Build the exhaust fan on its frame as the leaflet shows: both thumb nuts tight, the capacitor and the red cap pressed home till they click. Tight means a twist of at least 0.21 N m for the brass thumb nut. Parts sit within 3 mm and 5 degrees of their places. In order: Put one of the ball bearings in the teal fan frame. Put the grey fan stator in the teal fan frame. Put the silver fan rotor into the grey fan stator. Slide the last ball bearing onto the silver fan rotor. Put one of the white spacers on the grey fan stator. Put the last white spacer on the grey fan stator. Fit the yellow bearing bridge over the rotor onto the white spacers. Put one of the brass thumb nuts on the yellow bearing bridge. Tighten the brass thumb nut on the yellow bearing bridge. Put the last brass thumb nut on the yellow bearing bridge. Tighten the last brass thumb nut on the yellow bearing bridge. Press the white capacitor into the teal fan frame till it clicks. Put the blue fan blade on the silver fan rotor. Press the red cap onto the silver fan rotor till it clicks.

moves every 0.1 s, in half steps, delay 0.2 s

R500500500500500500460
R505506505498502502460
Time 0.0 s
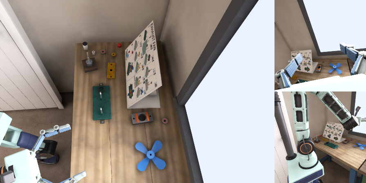C562 R469659280590507543543503410138e354594288

R513516514497504505460
R526530525497506507500
R540546533496508509500
R549558541493510514500
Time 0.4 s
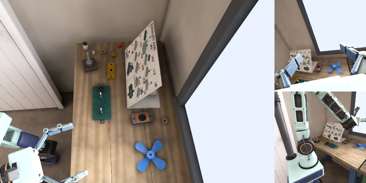C562 R471661282591509541541503409138e354594289

R555566548493512514460
R558568551493512514460
R560570553493512514463
R563570554494510511500
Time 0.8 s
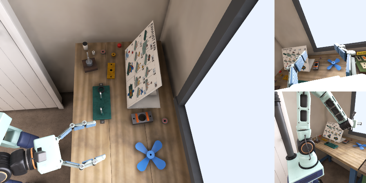C562 R483674291592519533534502406099e362595289

R560568553494508509500
R562570552496506509500
R562566552498504509500
R566568551497504507500
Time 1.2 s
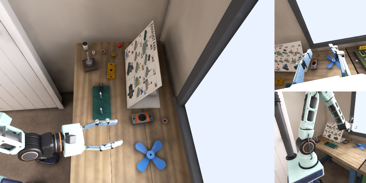C562 R498692304592529526527501404069e382600292

R566566551497504505500
R564566550499502504500e575550564
R559562545e561556604
R559558547498500502500e550568629
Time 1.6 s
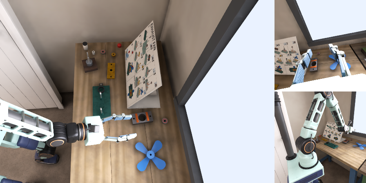C562 R511705314591534523525500403069e396607296

R563560548498502502500e539584645
R566562551498502502500e530606653
R566562551498502502500e520620641
R568560549497504505500e514616607
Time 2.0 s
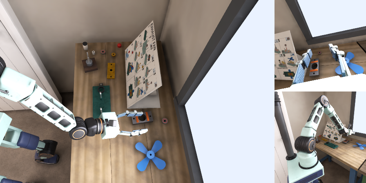C562 R525719324590536523525501403069e408622322

R567564547498506509500e521594559
R566566543497510513500
R563564536495512517500
R558560531496512519500e532550489
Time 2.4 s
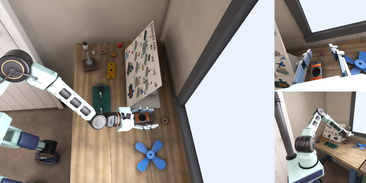C562 R539733335588542520522501402069e413646344

R547550521497512517500e530544486
R536536515497510515500e528528476
R524520505498508511500
R515508501499504504500
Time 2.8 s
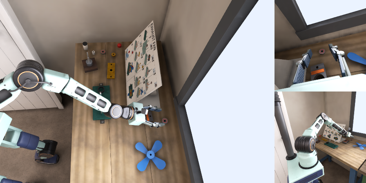C562 R551746342583554511513501401069e420657341

hold
hold
R500500500500500500500
hold
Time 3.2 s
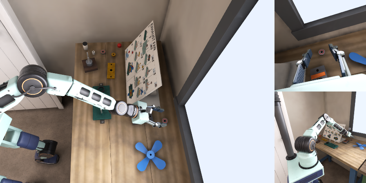C562 R553748342581557509510500401069e424659338

hold
R506508501500500500484
R511520504
R517532505
R521534504
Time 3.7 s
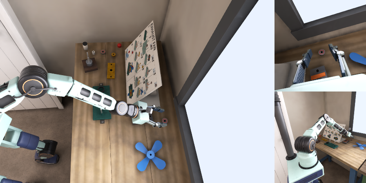C562 R554749342581557508510500401065e424660337

R519534502
R513530501
R506522501
R504516501
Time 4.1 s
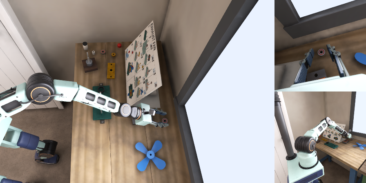C562 R558757343581558508510500401053e427668335

R502506502
R500502500500502500500
hold
hold
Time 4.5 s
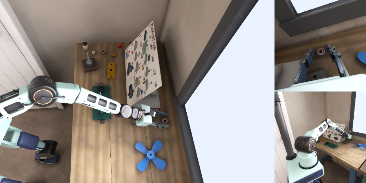C562 R559760343581558508510500401053e428672335

R500500500500500500463
hold
R500500500
hold
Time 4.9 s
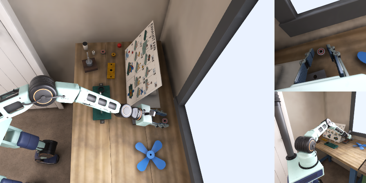C562 R559759343581558508510500400048e428672335

hold
hold
hold
hold
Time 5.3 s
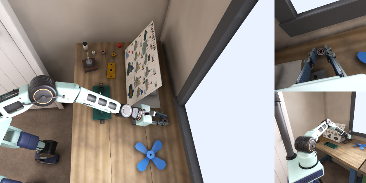C562 R559759343581558508510500400030e428672335

R500484500
R496468499
R478452494499500506500
R459446488499500515500
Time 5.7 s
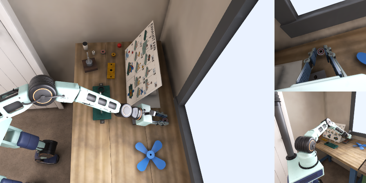C562 R559757343582557508510500400030e428671335

R437438485498500521500
R423436484497498525500
R416432489498498527500
R415434493499498525500
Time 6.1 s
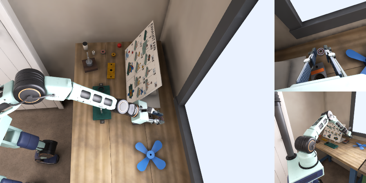C562 R549745340575566507509500400030e426652328

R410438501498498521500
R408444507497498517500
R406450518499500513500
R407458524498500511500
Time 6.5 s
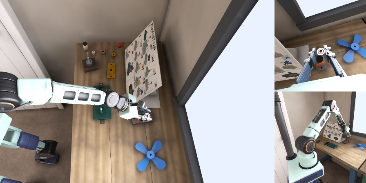C562 R530731339564577507510500401030e419630310

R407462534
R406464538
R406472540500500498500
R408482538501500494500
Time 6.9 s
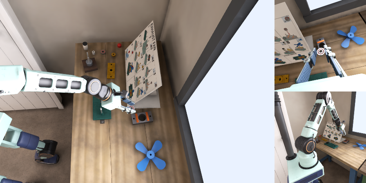C562 R509722346560580506510500401030e406616309

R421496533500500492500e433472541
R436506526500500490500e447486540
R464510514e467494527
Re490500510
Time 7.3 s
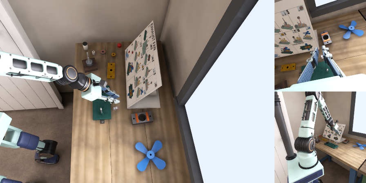C562 R490719354565576507511500401016e387607320

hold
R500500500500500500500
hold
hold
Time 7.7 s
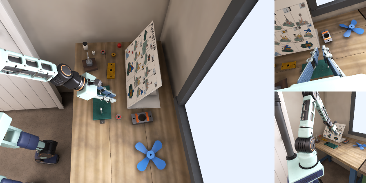C562 R488720355565575507511500401016e385607321

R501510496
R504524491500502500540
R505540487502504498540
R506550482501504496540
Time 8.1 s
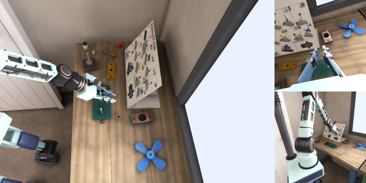C562 R488721354565575507510500401016e385607322

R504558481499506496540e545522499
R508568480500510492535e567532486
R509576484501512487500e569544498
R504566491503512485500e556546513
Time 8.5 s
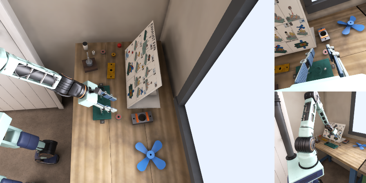C562 R490733350568573503506499400056e390611326

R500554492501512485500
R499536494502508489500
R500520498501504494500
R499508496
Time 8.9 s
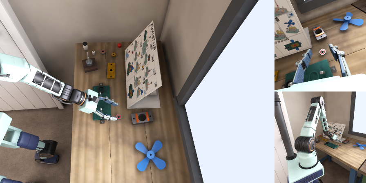C562 R490747348575566498497500400070e403621328

hold
hold
hold
R502502500500500500484
R510514500e519514492
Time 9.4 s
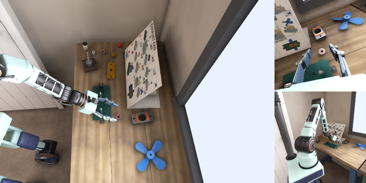C562 R490748347577564497496500400070e405624329

R516530499e534526487
R520540498e539536492
R518542500e539538492
R512534499e532532489
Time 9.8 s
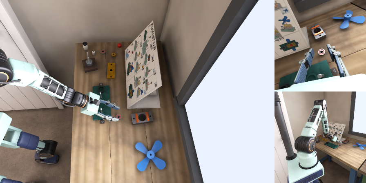C562 R493753347576564497496500400054e409627328

R508524500e524524489
R504510499e513512493
R500504500500500500500e505504497
hold
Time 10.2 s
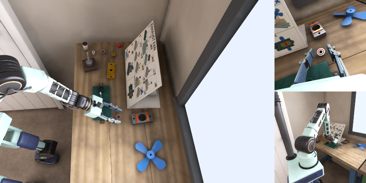C562 R495759347577564497496500400054e416634326

hold
R500500500500500500463
hold
hold
hold
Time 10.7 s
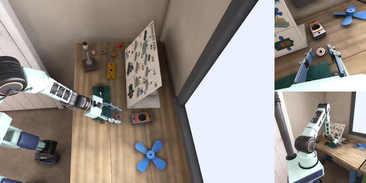C562 R495760347577564497496500400054e417634326

hold
hold
hold
hold
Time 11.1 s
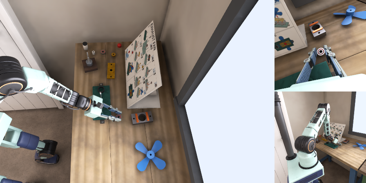C562 R495760347577564497496500400030e417634326

hold
hold
R500484500
R498466502
R489450517500496500500
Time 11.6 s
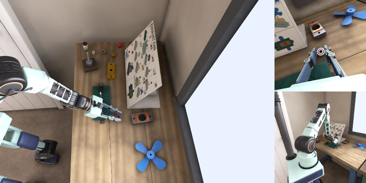C562 R495760347577564497496500400029e417634326

R478442533500490498500
R464448553500484498500
R450462564500482500500
R440486554500486502500
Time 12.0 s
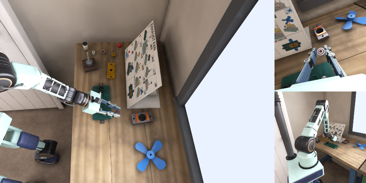C562 R493749351577564500499500400029e411626324

R434506534500490502500
R437518513e489500517
R449520499e493504516
R462516496
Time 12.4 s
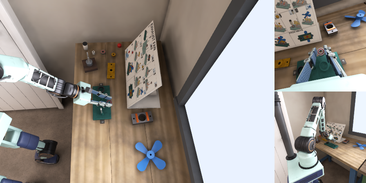C562 R480746362576564508510500401029e405621326

R479510496
R491506498
R498502498
hold
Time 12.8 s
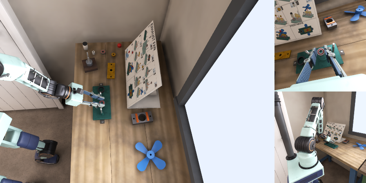C562 R472749362576564508511500401029e404622328

hold
R500506500499500504500
R500512500498500511500
R502516498499500515500
R502518498499500516500
